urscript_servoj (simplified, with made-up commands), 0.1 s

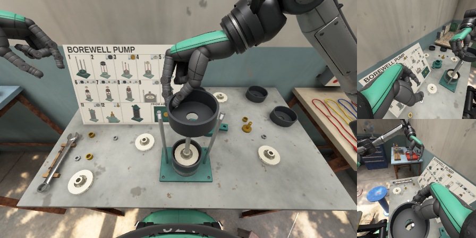R joints 70 41 -43 125 101 -77 33, 322 10 287, -44 31 -84, 57 82 1, 0, tips 15 42 123, 23 52 125, 6 52 124, -10 43 56, -22 41 51. L joints 49 81 -19 103 126 -84 1, 403 289 310, -32 -44 -84, -82 57 1, 17, tips 15 -25 124, 15 -70 126, 6 -44 74, -10 -40 66, -21 -39 60. Torso joints 265. Base. Head 0 45. Camera 125 0 473, 63 0 -78, 0 -100 0
right: servoj([1.2137, 0.7216, -0.7589, 2.1746, 1.7544, -1.3470, 0.5752])
right: rq_move(255)
right: set_thumb([0.015, 0.042, 0.123])
right: set_index([0.023, 0.052, 0.125])
right: set_middle([0.006, 0.052, 0.124])
right: set_ring([-0.010, 0.043, 0.056])
right: set_little([-0.022, 0.041, 0.051])
left: servoj([0.8597, 1.4178, -0.3275, 1.8059, 2.1984, -1.4659, 0.0227])
left: rq_move(211)
left: set_thumb([0.015, -0.025, 0.124])
left: set_index([0.015, -0.070, 0.126])
left: set_middle([0.006, -0.044, 0.074])
left: set_ring([-0.010, -0.040, 0.066])
left: set_little([-0.021, -0.039, 0.060])
set_torso([0.265])
set_base([0.000, 0.000, 0.0000])
set_head([0.0016, 0.7858])

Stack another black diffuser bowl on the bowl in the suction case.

right: servoj([1.1938, 0.7239, -0.7711, 2.1712, 1.7378, -1.3351, 0.5568])
right: set_thumb([0.024, 0.089, 0.086])
right: set_index([0.016, 0.025, 0.109])
right: set_middle([0.004, 0.027, 0.106])
right: set_little([-0.021, 0.041, 0.051])
left: servoj([0.8602, 1.4169, -0.3278, 1.8055, 2.1977, -1.4664, 0.0230])
left: set_little([-0.021, -0.039, 0.059])
set_base([0.000, 0.000, -0.0002])
set_head([0.0007, 0.7843])
